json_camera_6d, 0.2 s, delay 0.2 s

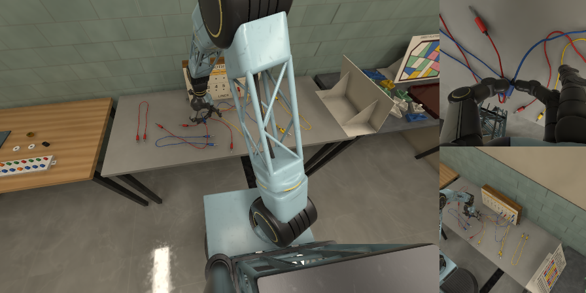R -91 -154 904, 1 58 82, 77 -53 36, 8, tips 0 -19 157, 30 99 175, 0 13 159, -30 98 175. Base. Camera 781, 0 -53 -85
{"arm": {"position": [-0.091, -0.154, 0.904], "rotation": [-0.639, -0.624, 0.450, 0.769, -0.528, 0.361], "gripper": 0.008, "thumb": [0.000, -0.019, 0.157], "index": [0.030, 0.099, 0.175], "middle": [0.000, 0.013, 0.159], "ring": [-0.030, 0.098, 0.175]}, "base": [0.000, 0.000, 0.000]}

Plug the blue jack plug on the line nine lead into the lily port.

{"arm": {"position": [-0.031, -0.176, 0.874], "rotation": [-0.959, -0.216, 0.182, 0.282, -0.762, 0.584], "gripper": 0.000, "thumb": [0.000, -0.008, 0.151], "index": [0.030, 0.100, 0.175], "middle": [0.000, -0.005, 0.149], "ring": [-0.030, 0.098, 0.175]}, "base": [0.000, 0.000, 0.000]}
